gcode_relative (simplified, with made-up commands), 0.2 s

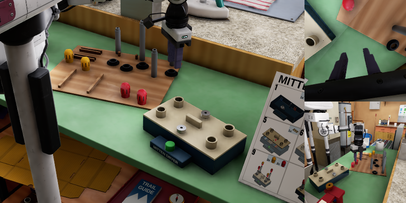R 702 -188 140, 0 0 -100, 65 76 0, 35. Base. Camera -363 -627 768, 75 36 -56, 45 -90 2

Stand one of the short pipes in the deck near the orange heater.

G91 G1 X23.5 Y29.2 Z5.0 A-0.2 B0.1 C7.7 S35.5
